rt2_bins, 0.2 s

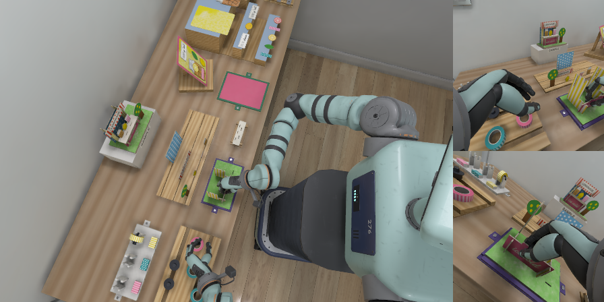R 435 -37 871, 12 24 -96, 99 -9 10, 0, tips 13 35 105, 18 47 105, 4 46 105. L 477 144 965, -9 -64 -77, -99 15 0, 15, tips 12 -26 105, 18 -53 105, 4 -53 105. Base. Camera 415 85 1809, 4 -28 -96, -99 -15 0

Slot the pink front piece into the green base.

0 128 128 128 128 128 128 251 128 126 128 128 130 128 128 130 129 128 128 128 128 128 128 207 128 128 128 128 128 128 128 128 128 128 128 128
